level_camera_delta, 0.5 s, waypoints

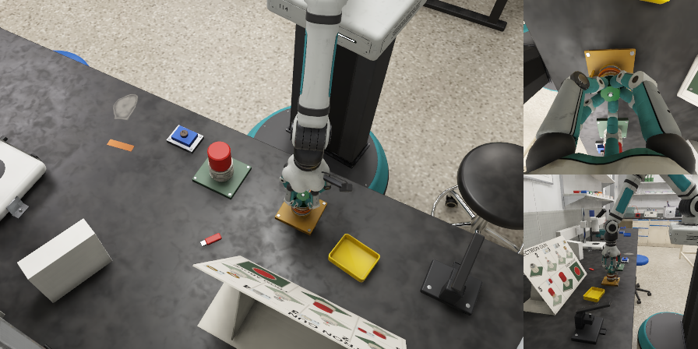R 89 1068 626, 0 100 1, -100 0 -9, 25, tips 0 -20 146, 17 -11 145, 16 13 145, -9 19 145, -21 0 145. Base. Camera 1153, -1 84 54, 100 1 0

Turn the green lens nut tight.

R501499500499574500485t500522487i476518482m474483481r510470480l533494480 B500500500
